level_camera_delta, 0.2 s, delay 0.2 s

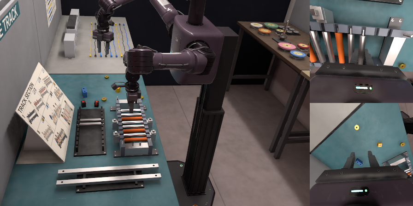R -244 679 1595, 0 100 0, 94 0 -35, 40. L -53 838 1239, 0 100 0, -16 0 99, 17. Base. Camera 898, 4 53 84, 100 -8 0

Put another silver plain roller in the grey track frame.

R500500500500500500500 L500505500500500500515 B500500500
